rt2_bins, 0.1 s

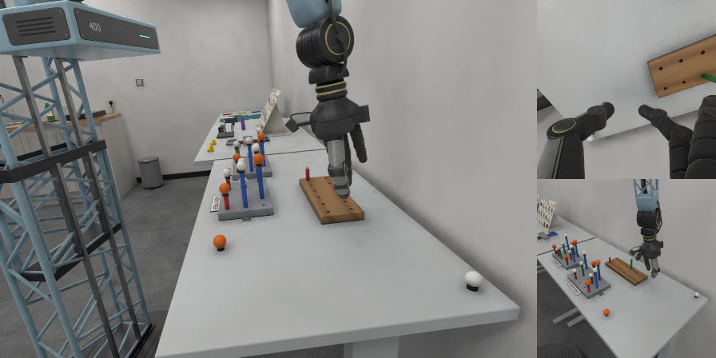R 690 -89 135, 14 -1 -99, 20 98 2, 40, tips 0 -33 176, 30 122 159, 0 31 178, -30 125 157. Camera 635 -721 364, -16 93 -32, 99 14 -8

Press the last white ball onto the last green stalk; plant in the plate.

0 141 117 123 127 126 141 188 128 128 128 128 128 128 128 128 128 128 128 128
